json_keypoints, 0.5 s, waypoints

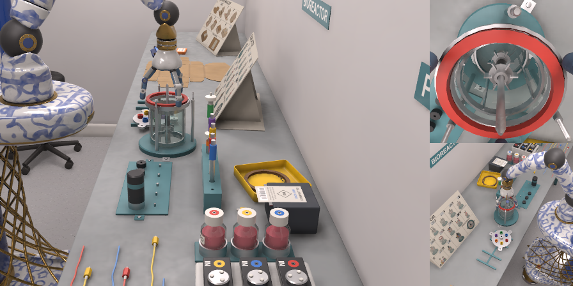R 442 139 172, 0 0 -100, 99 12 0, 133, tips 0 -76 147, 63 36 146, -64 37 147. Base. Camera 705 -1297 668, -7 91 -41, 100 9 3
{"arm": {"points": [441.5, 139.5, 291.6, 365.8, 130.0, 171.5, 517.6, 148.8, 171.7], "thumb": [0.0, -76.1, 147.1], "index": [63.4, 36.3, 146.4], "middle": [-64.5, 36.7, 146.7]}, "base": [0.0, 0.0, 0.000]}

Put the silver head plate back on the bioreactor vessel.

{"arm": {"points": [440.7, 139.9, 295.6, 370.8, 130.7, 175.1, 512.6, 148.0, 176.1], "thumb": [0.0, -67.6, 146.1], "index": [57.4, 33.6, 146.3], "middle": [-58.3, 33.6, 146.6]}, "base": [0.2, 0.0, 0.000]}
